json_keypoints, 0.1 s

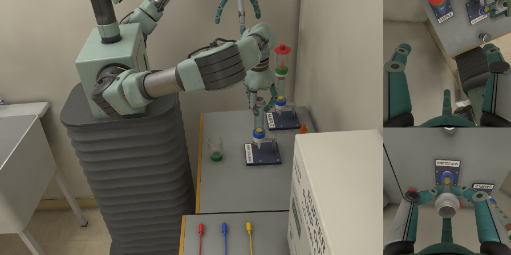R 470 -136 202, 0 0 -100, 52 85 0, 25, tips 0 -20 147, 18 10 146, -19 10 146. L 447 96 409, 0 0 -100, 0 -100 0, 142, tips 0 82 147, 71 -41 147, -71 -41 147. Base. Camera 306 -1057 844, -5 80 -60, 99 -2 -12
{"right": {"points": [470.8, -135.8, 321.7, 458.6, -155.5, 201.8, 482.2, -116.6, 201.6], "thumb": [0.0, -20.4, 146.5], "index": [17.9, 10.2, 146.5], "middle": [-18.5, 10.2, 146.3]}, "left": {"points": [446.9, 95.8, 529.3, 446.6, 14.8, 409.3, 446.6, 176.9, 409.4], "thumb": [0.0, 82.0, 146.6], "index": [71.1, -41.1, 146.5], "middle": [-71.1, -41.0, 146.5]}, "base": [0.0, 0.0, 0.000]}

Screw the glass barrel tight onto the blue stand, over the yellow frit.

{"right": {"points": [471.2, -136.2, 323.3, 463.9, -151.2, 203.4, 477.6, -121.6, 203.3], "thumb": [0.0, -21.4, 146.5], "index": [18.9, 10.2, 146.5], "middle": [-19.5, 10.2, 146.3]}, "left": {"points": [446.6, 96.0, 529.4, 446.4, 15.1, 409.3, 446.4, 177.2, 409.5]}, "base": [0.2, 0.0, 0.000]}
